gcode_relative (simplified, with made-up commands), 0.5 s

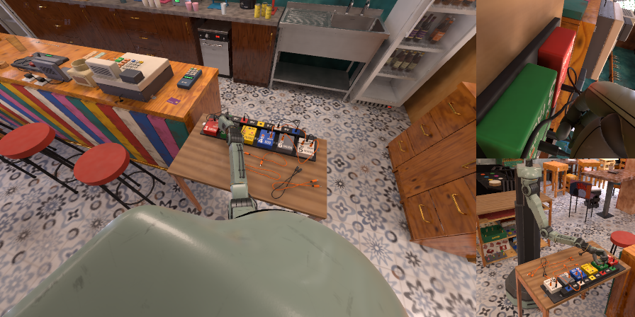R 649 523 71, 90 18 -41, -18 98 3, 13, tips 22 33 129, 23 80 130, 8 52 90, -13 48 79. Base. Head 38 57. Camera 86 43 772, 44 34 -84, 61 -79 0

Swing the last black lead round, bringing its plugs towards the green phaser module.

G91 G1 X-30.3 Y-3.0 Z57.6 A-3.4 B15.2 C-2.6 S13.4
